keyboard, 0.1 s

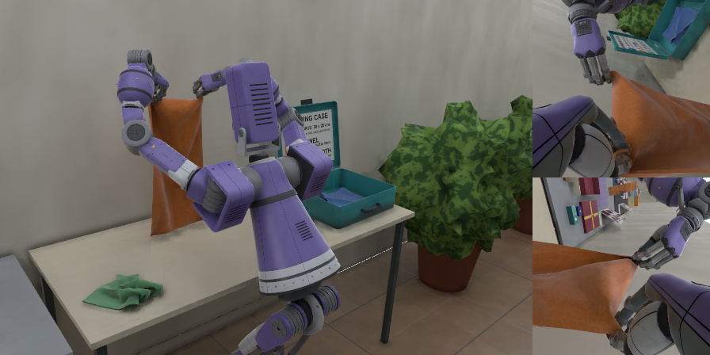R -262 326 1915, -56 58 59, -76 -7 -65, 0, tips 18 44 122, 23 57 126, 3 56 125, -12 51 121. L -420 325 1766, -39 82 41, -67 5 -74, 1, tips 16 -44 122, 21 -60 125, 4 -60 125, -13 -54 122. Base. Camera 922, 1 33 94, 100 -3 0

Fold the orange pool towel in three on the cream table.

L> x1 B 4 -13 -0.7
